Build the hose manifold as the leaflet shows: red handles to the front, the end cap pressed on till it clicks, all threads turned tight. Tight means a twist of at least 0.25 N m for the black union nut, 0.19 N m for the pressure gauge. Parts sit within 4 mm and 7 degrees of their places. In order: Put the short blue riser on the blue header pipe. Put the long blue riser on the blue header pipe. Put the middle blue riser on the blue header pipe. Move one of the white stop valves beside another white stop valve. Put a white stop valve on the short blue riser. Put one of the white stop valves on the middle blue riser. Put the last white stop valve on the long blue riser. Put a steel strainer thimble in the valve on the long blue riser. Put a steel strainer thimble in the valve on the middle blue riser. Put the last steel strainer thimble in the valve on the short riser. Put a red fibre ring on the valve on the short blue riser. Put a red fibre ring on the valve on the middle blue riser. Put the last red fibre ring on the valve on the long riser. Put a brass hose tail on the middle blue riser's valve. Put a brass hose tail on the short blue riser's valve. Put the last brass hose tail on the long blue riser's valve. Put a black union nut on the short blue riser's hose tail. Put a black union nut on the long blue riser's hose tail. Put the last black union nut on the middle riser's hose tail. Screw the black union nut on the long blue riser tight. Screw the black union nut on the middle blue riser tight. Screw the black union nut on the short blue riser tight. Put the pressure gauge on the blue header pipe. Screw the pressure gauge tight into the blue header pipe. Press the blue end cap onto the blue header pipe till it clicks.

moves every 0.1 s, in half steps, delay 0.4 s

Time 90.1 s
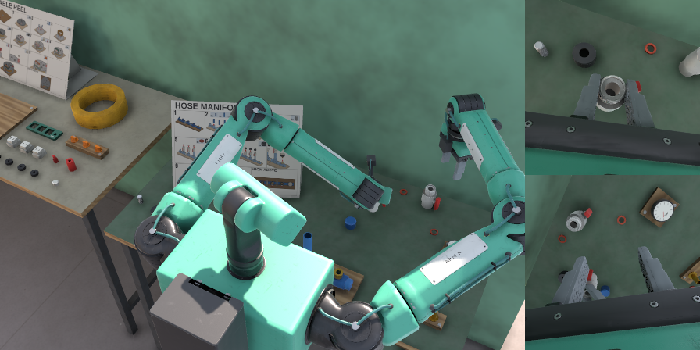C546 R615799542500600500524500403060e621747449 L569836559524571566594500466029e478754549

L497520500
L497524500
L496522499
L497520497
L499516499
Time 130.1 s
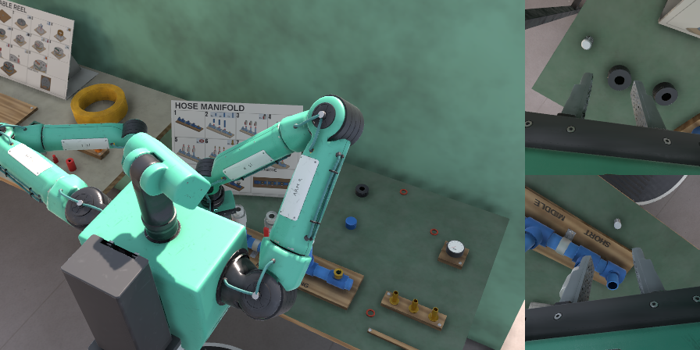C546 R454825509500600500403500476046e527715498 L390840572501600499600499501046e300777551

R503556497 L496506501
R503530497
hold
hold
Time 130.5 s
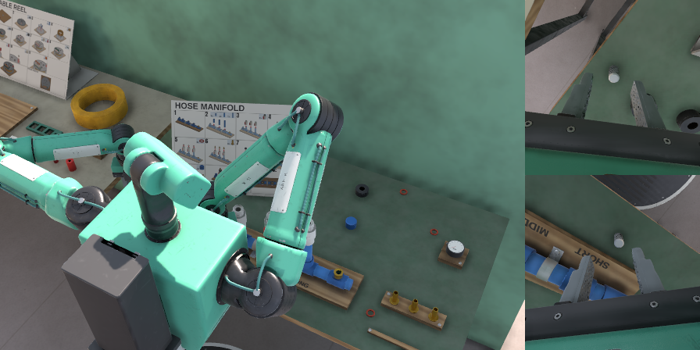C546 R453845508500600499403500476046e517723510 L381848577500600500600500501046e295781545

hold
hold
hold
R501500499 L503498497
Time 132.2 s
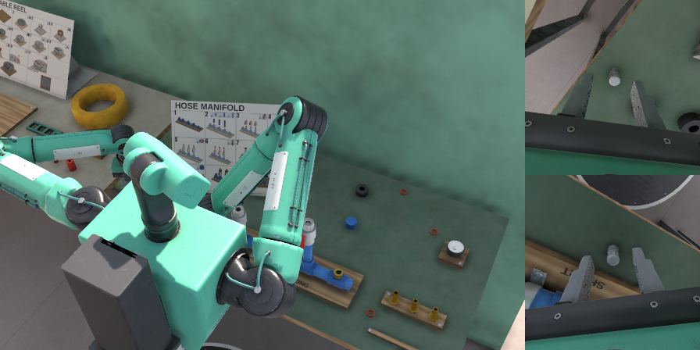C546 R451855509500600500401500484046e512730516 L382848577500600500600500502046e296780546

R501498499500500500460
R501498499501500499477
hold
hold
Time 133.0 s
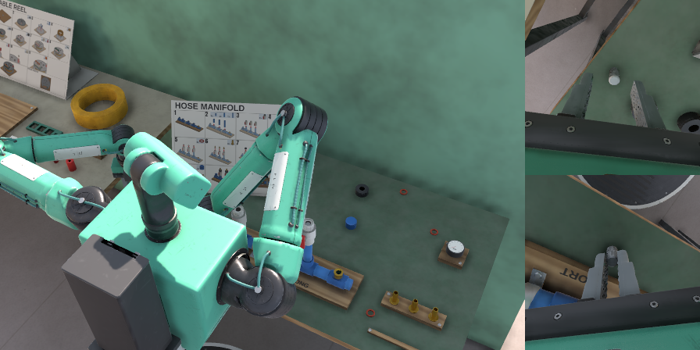C546 R451855509501600500401501484013e511730516 L382848577500600500600500502046e296780545

R511424497
R520414497
R534408497499502501500
R544410499
R554416497500500500500
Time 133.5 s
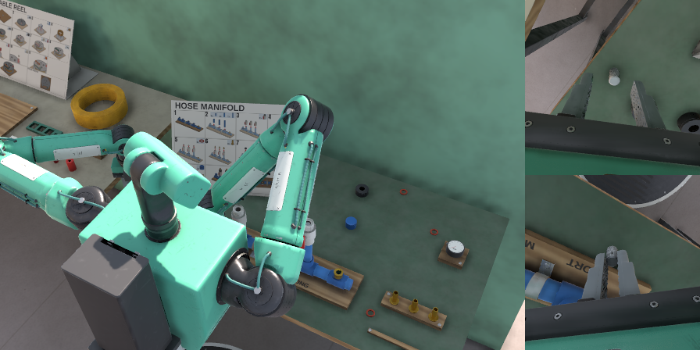C546 R452845509501600500401501484013e517724510 L382848577500600500600500501046e296780546

R559422497
R565426497
R569430499e578494411
R572430499e572498408
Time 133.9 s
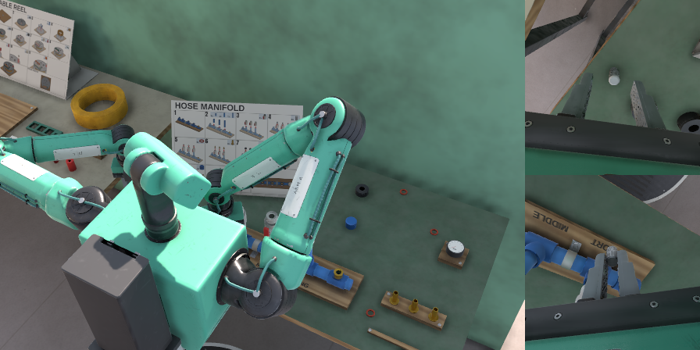C546 R461825509500600500401500484013e535716495 L382848577500600500600500501046e296780545

R572432499e567506411
R571436497e560512418
R566446499e551514427
R558464499e537516444
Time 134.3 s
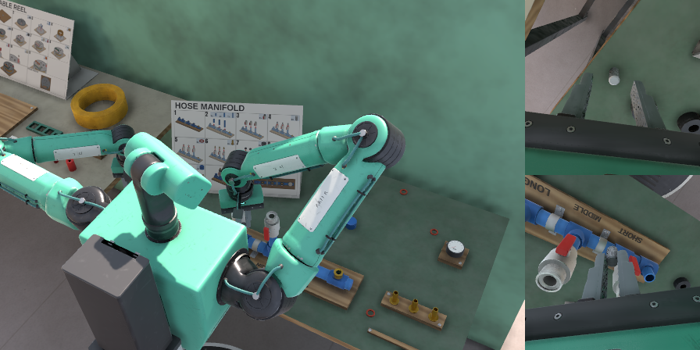C546 R476810508500600500401500484013e553715475 L382848577500600500600500501046e296781545

R544484499e528516463
R525494500e516510482
hold
hold
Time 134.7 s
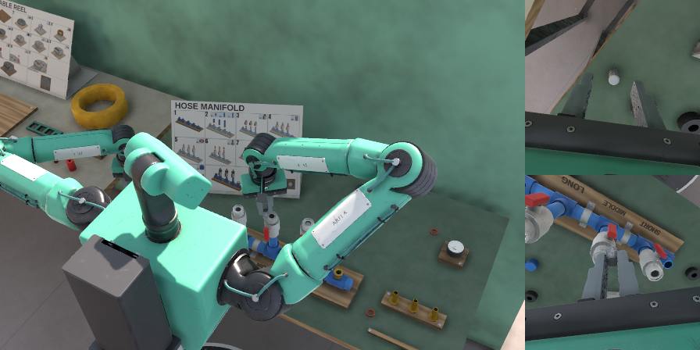C546 R490799508500600500401500484013e564718458 L382848577500600500600500501046e296781545

hold
R496504510
R491512523
R489518525
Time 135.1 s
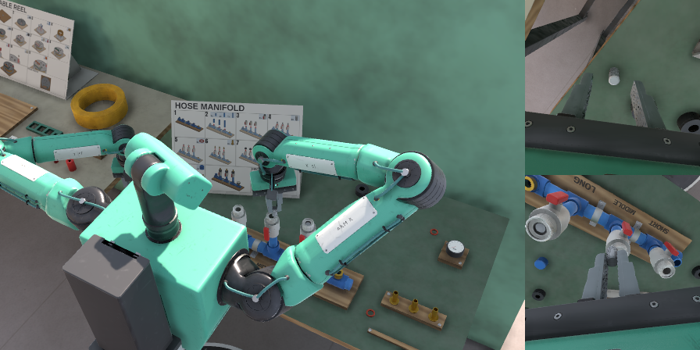C546 R493798508500600500401500484013e566719456 L382848577500600500600500502046e296781545

R490520518
R496518507
R500518500
R501522496
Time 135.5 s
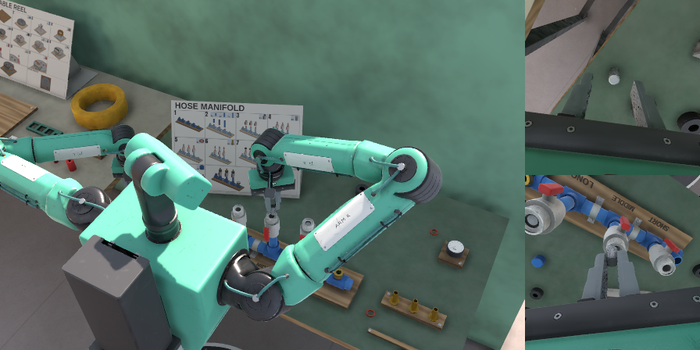C546 R492800513500600499401500484013e564719461 L382848577500600500600500501046e296781545

R501526496
R500526497
R500524497
R500514497
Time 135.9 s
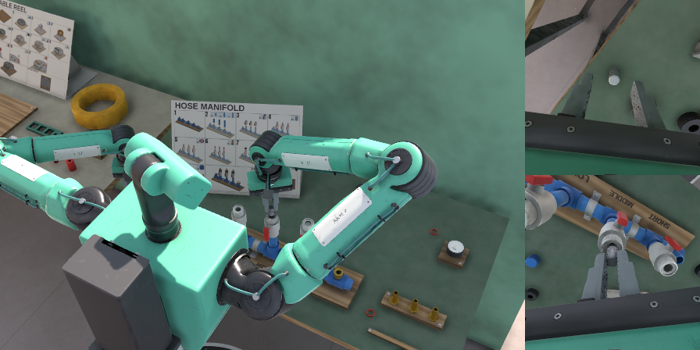C546 R491805514500600500401500484013e564720465 L382848577500600500600500501046e296781545

hold
hold
R500498497500500500512 L504512493
L507526490
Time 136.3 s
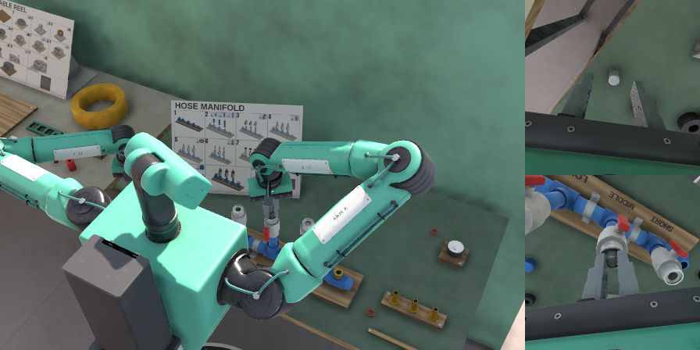C546 R491810514500600500401500484013e564722467 L382848577500600500600500502046e296781545

L506530492
R503496497 L504524493
R503476497e499488487 L500512494
R500460497
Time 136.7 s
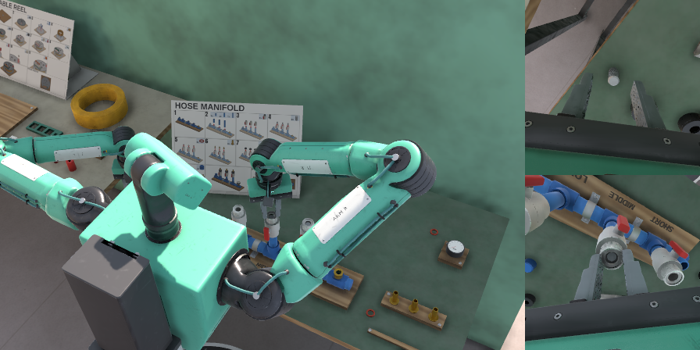C546 R491810514500600500401500484025e564722467 L383851576500600500600500501046e296781546

R499468496
hold
hold
L501498499500500500460
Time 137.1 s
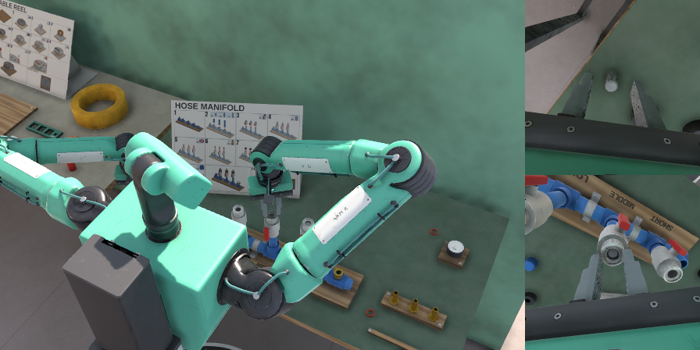C546 R491805514500600500401500484025e563720465 L383855575500600500600500502046e297780547

L501498499500500500460
L500498497500500500460
L500498497500500500480
hold
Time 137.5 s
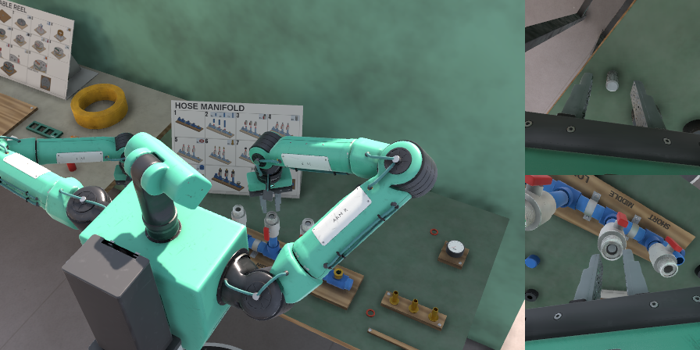C546 R491804514500600500401500484025e563720464 L383855575500600500600500502042e297780547

R501498499
hold
hold
hold
R523496511501490501529 L509468494
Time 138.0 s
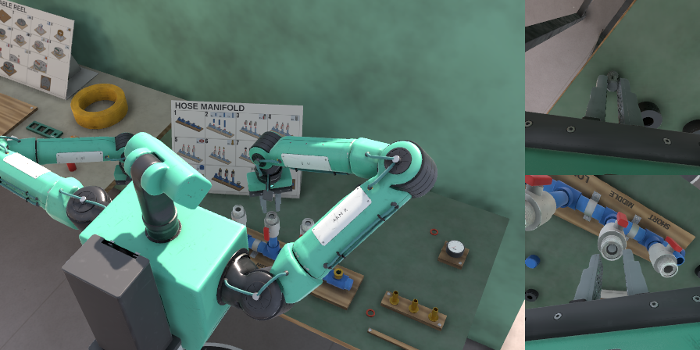C546 R491804514500600500401500484025e563720464 L383855575500600500600500502013e297780547

R548496526501476501500 L518438490
R566508536500468500500 L544426479501500501500
R575522541501466499500 L565428466
R576530546501466499500e530544496 L579436461e559454574
R575534544500464500500e525542497 L586446456e575442581
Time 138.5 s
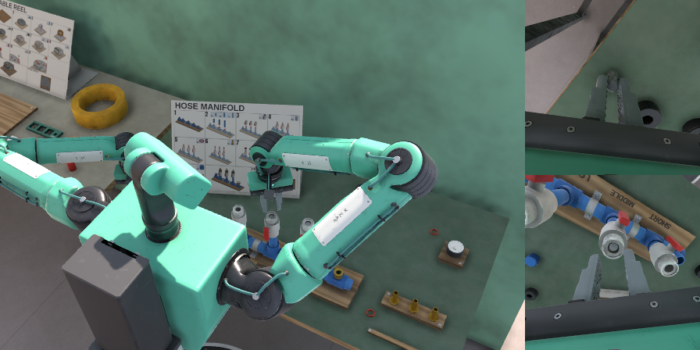C546 R494804516500600500402500478048e567723463 L384850575500600500600500502013e297780547

R575534544500464500500e523542500 L591452452e589440581
R575534544501464499500 L595458451e599440580
R576534543501464499500 L595458451
R576534543501464499500 L595458451
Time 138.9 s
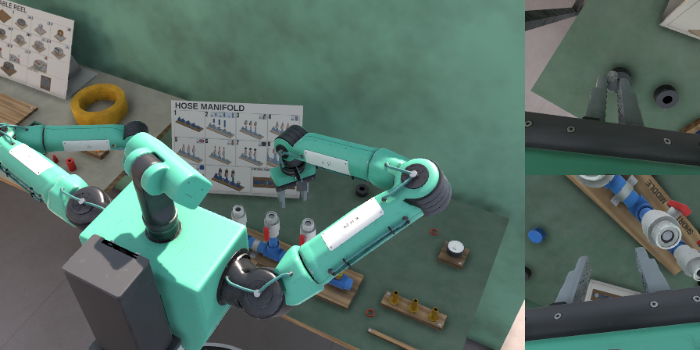C546 R510809526500600500411500454054e574733461 L399836568499600500600501501013e309771562

R575534544501464499500 L596458452
R573534545501462499500 L596458452e621444543
R572534544501462499500 L595458454e623442530
R573532543501464499500 L593458452e620446519
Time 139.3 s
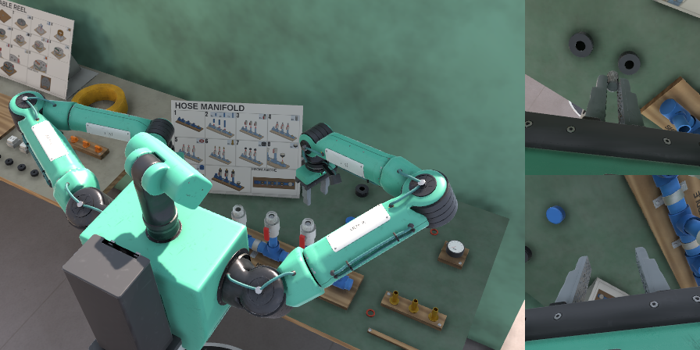C546 R526817536500600499427499432054e578742461 L419827558499600500600501501013e332758577

R572532544501464499500 L593458452
R573534545501464499500 L593458452
R572532544501464499500e497528528 L591462455
R572532544501464499500e496528530 L584464456
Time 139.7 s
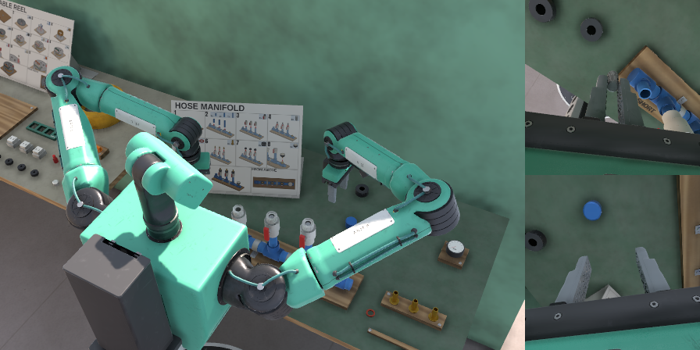C546 R543824546500600499448499414054e580750464 L439818548499600500600501501013e359745584

R571532545501464499500e494532534 L568468463
R572532547501464499500e491536540 L552474473
R572532547501464499500e489536542 L528486486
R571532545501464499500 L507494496501500499500
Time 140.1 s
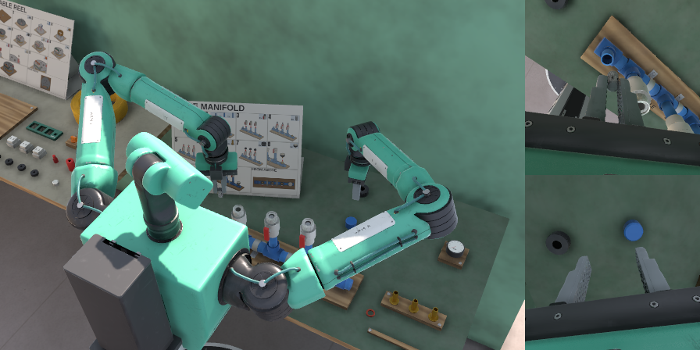C546 R559832556500600499473499404054e580756468 L459809538499600500600501501013e384737583

R569532547501462499500
R568532545500464497500 L496500499
R566536544500464497500
R562538543501466499500
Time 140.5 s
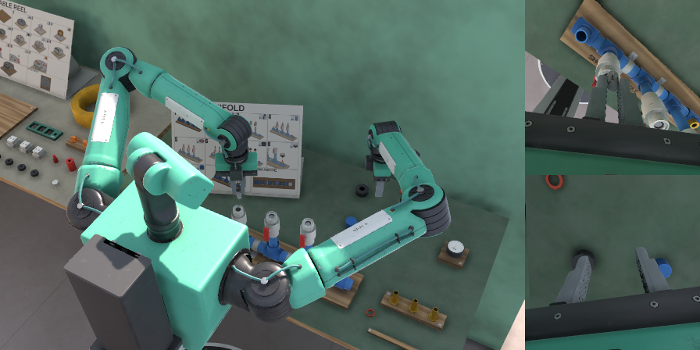C546 R576840565499600500500500400054e578764476 L469805533499600500600501501013e392735581

R551540534501470499500
R535536524501476499500
R516522513501486499500
hold
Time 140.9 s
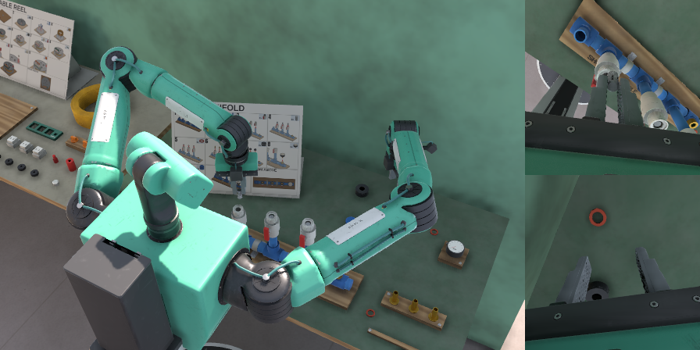C546 R591849575500600499527499404054e573774487 L469805533500600500600500501013e392735581

hold
hold
hold
hold
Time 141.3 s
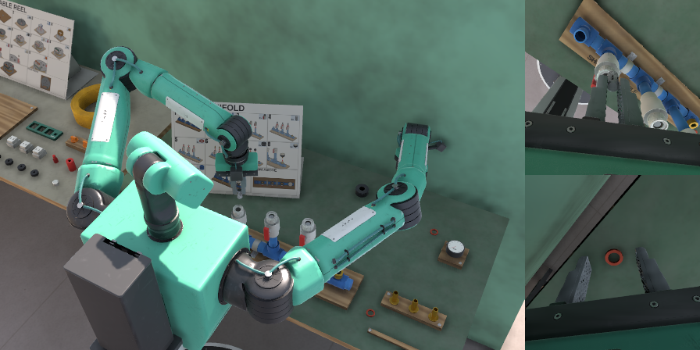C546 R598856579499600500541500409054e569780493 L469805533500600500600500501013e392735581

R497496500 L497498500
R494496500 L494498500
R494496500
hold
hold
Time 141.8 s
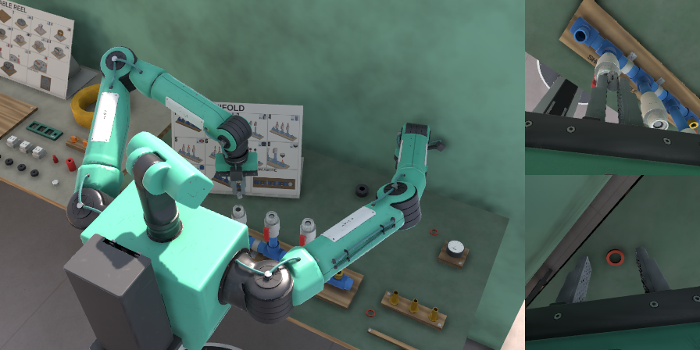C546 R598855580500600500541500409054e569780493 L469805533500600500600500501013e392735581

L496506487
L493512476
L493516473
L493520479
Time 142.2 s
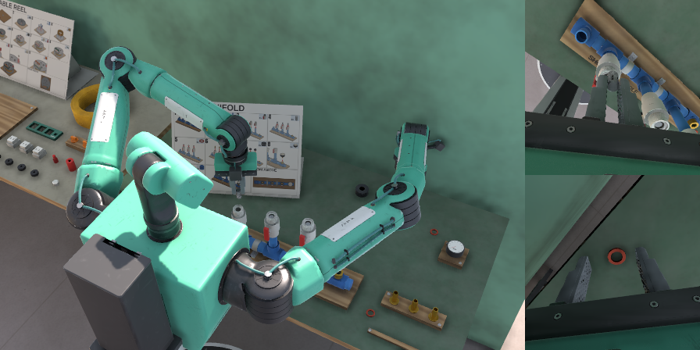C546 R597855580500600500541500409054e569779493 L468805533500600500600500501013e391735581

L496520487
L496520496e503506503
L497522500
L499524499
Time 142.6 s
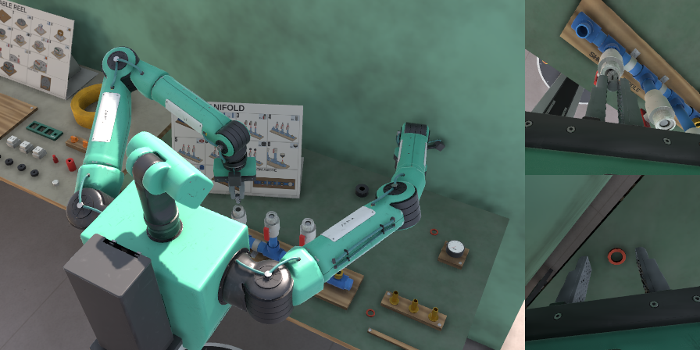C546 R597855580500600500541500409054e569779493 L468808529500600501600500501013e394735581

L497524497
L497522497
L499514499
hold
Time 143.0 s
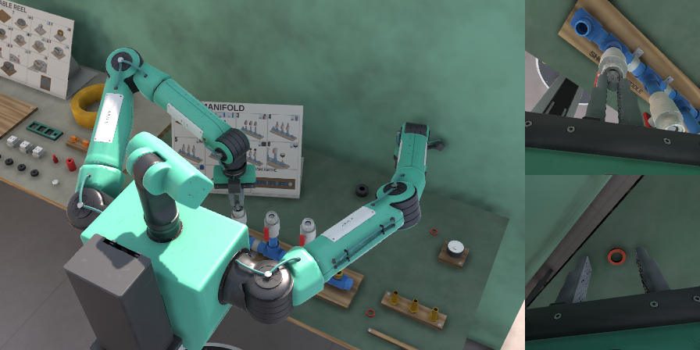C546 R597855580500600500541500409054e569780493 L467813528500600500600500501013e396737582

hold
hold
R493510493 L497498500500500500512
R490522487
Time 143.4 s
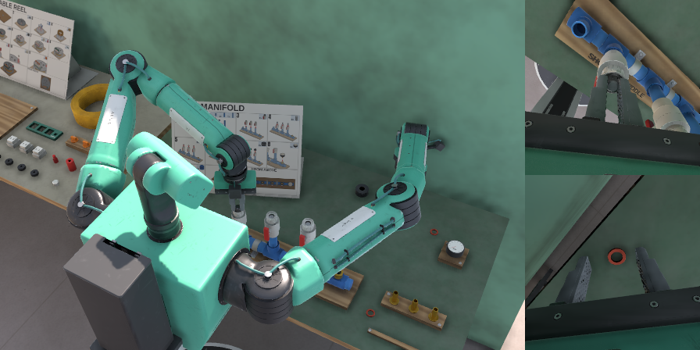C546 R597855580500600500541500409054e569780493 L468817528500600500600500501013e397738582

R490524487
R494520491 L499496499
R496510496 L499478499
R496502499 L499460499
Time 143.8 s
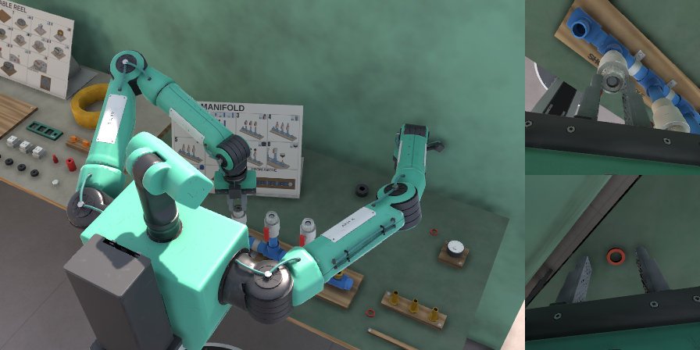C546 R597858579500600500540500409054e570780492 L467817528500600500600500501025e397739582

L496468499
hold
hold
R499498499500500500460
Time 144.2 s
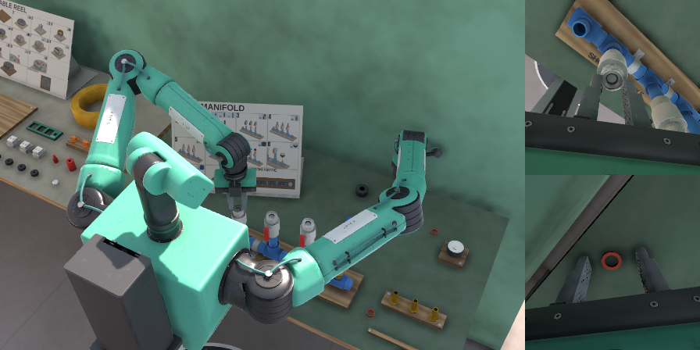C546 R596861578500600500541500409054e571782491 L468813528500600500600500501025e396737582

R497498497500500500460 L499498499
R497496497500500500460
R497496497500500500477
hold
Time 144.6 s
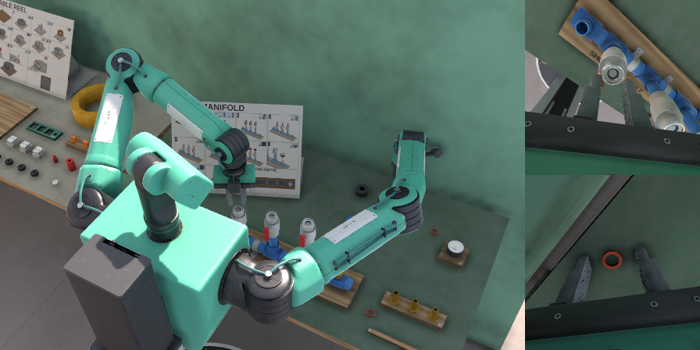C546 R596861578500600500540500409043e570782491 L467811528500600500600500501025e395736582

R499498499
hold
hold
hold
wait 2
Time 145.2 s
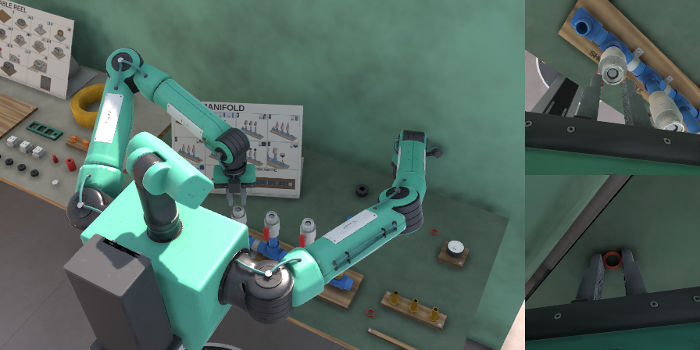C546 R596861578500600500540500409022e571782491 L467811528500600500600500501025e395736582

R482476493 L489514523500500500540
R462454484 L476530549500500500540e453524518
R438446474 L463540568499500499540
R415452466e521454462 L457546576500500500521
R405456462e517454466 L450552578
R403460461e511460472 L443554571
R401464460e507468479 L432556556501500499500
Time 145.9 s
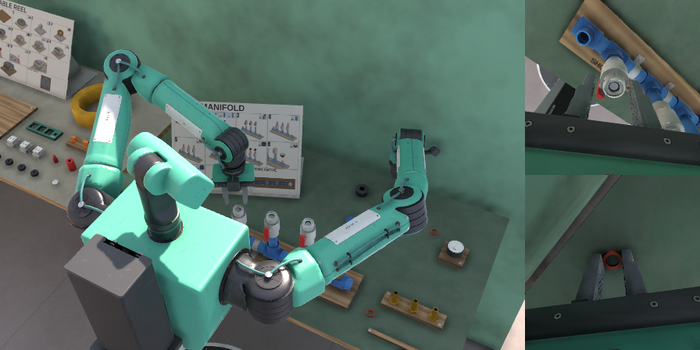C546 R591855576500600500540500409022e574775485 L464816535499600500600501501062e387741585

R401464460e504472484 L422556544
R401464460e501472487 L414554527
R400464461e497472494 L409554511
R401466460e496478499 L411552501
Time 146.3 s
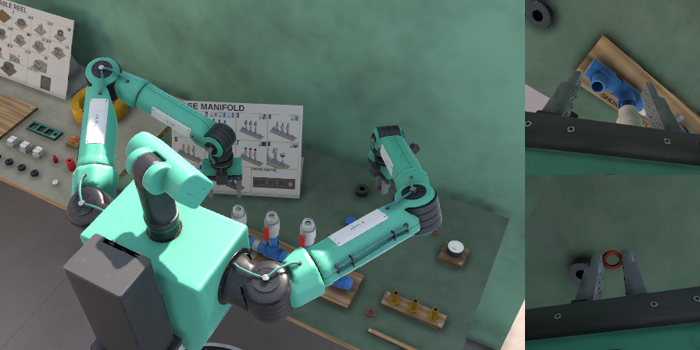C546 R571846568501600501541500409022e578765477 L453828552500600500600500502072e369751588

R403464461e494476500 L419550498
R403464461500500503500e492472503 L441548497
R401464460 L460544497
R401464460 L482526499
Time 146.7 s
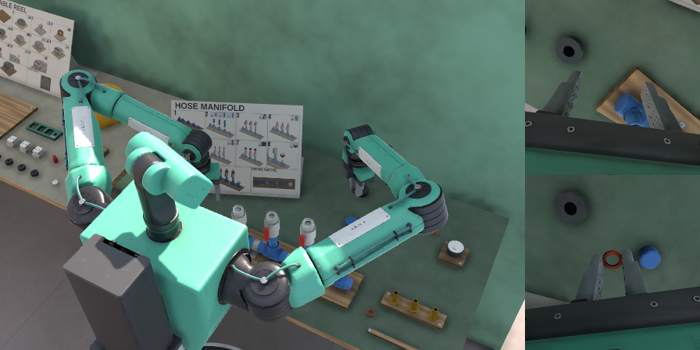C546 R549838560501600500541500409022e578759474 L435840557500600500600500502072e348760585

R401464460499500501500 L493508499
R403464461
R404464460e472466528
R404464460e467464530 L500498497
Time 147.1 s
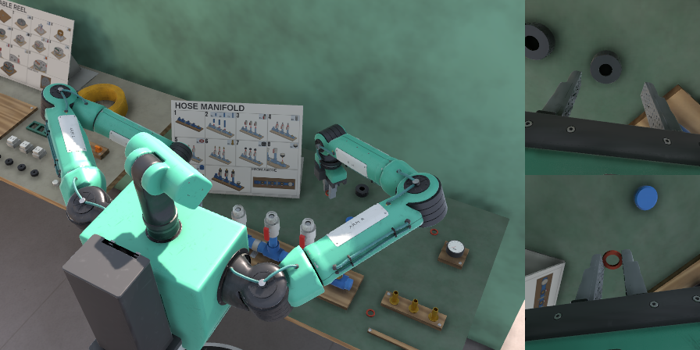C546 R528831552500600501541500409022e576752475 L423850557500600500600500502072e339766583

R403464461e465466532
R403466461e462468535
R404464460e457466537
R407466460e455468537
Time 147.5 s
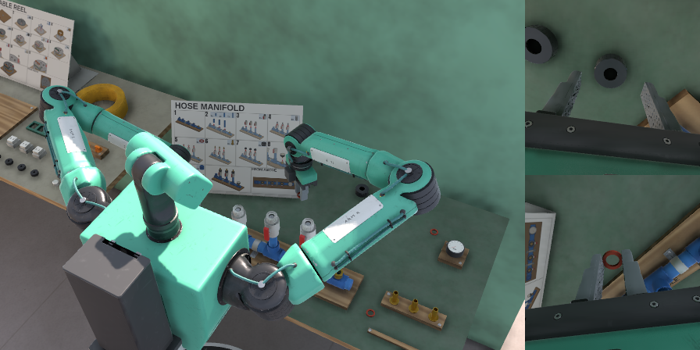C546 R507823544501600500541500409022e570745481 L423851557500600500600500502072e339766583

R414468464e455470534
R428474470e459476530
R445480476e467482521
R470488484e482492513
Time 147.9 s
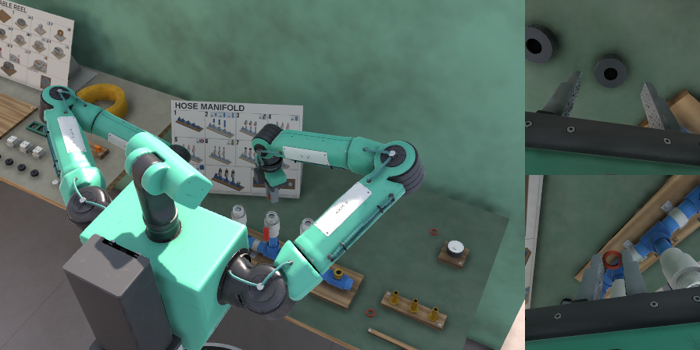C546 R486816535501600500541500409022e561737488 L423851557500600500600500502072e339766583

R492494494e496500504
Re501502501
hold
hold
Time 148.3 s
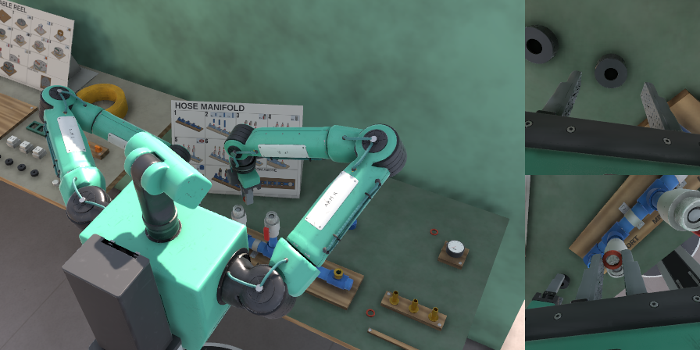C546 R472811530501600500541500409022e553732493 L422851557500600500600500502072e339766583

hold
R501500496 L501498496
R503500494
hold
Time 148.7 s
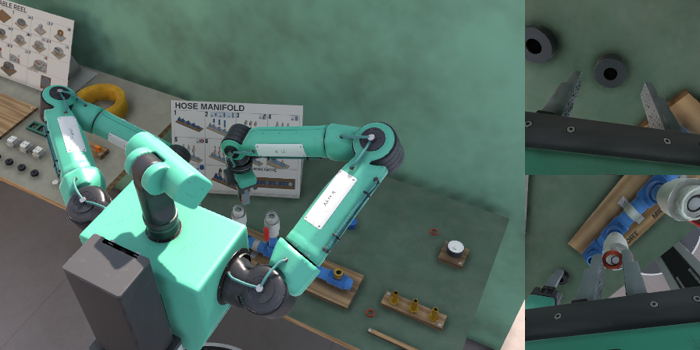C546 R472811530500600500541500409022e553732493 L423851557500600500600500502072e339766583

hold
hold
R490506493
R482512487
R480516486
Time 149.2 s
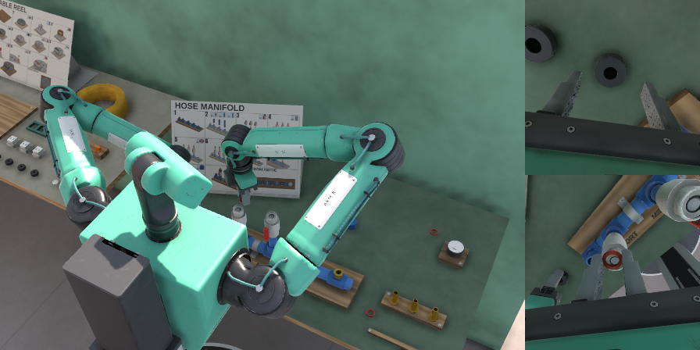C546 R472811530500600500541500409022e553732493 L423851557500600500600500502072e339766583

R483518489
R490522493
R499520496
R503512497
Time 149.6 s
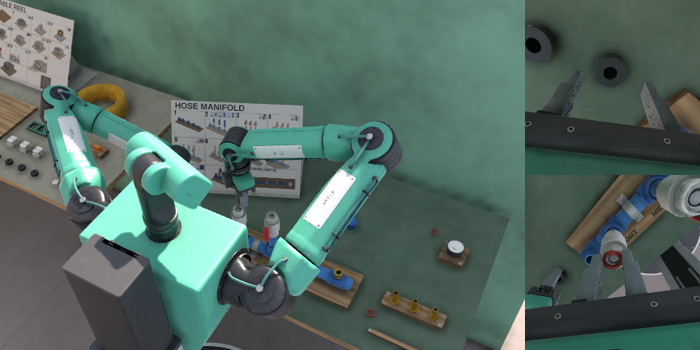C546 R469813528500600500541500409022e551732495 L423851557500600500600500502072e339766583

hold
hold
hold
R500500497500500500511
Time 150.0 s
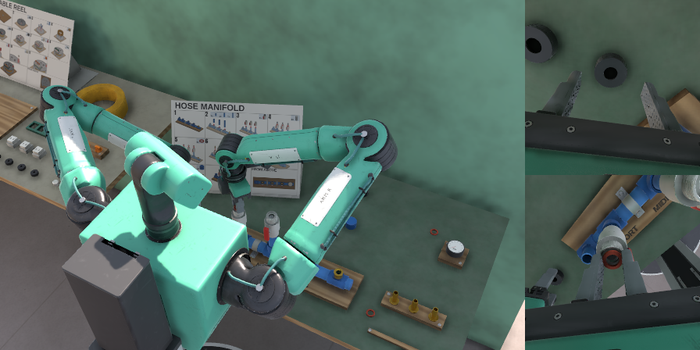C546 R468817527500600500541500409022e550734498 L423851557500600500600500502072e339766583

hold
hold
hold
hold
